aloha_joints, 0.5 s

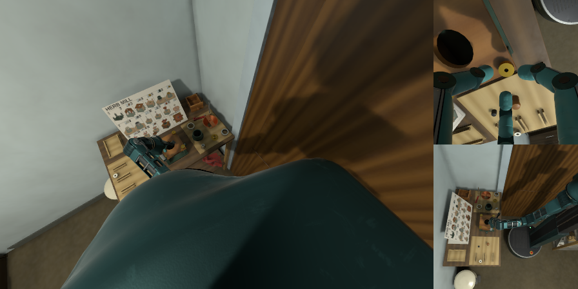R joints -15 20 82 -37 -86 -113, 518 50 941, 1 0 -100, -57 82 0, 37, tips 0 -27 152, 23 13 152, -23 13 152. Torso joints 828. Base. Camera 82 -34 1702, 38 -25 -89, -55 -84 0
[-0.265, 0.341, 1.437, -0.652, -1.509, -1.964, 0.25, 0.000, -0.027, 0.152, 0.023, 0.013, 0.152, -0.023, 0.013, 0.152, 0.828, 0.000, 0.000, 0.000]

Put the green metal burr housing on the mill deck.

[-0.266, 0.336, 1.448, -0.653, -1.513, -1.966, 0.25, 0.000, -0.027, 0.152, 0.023, 0.014, 0.152, -0.023, 0.013, 0.153, 0.828, 0.078, 0.000, -0.001]
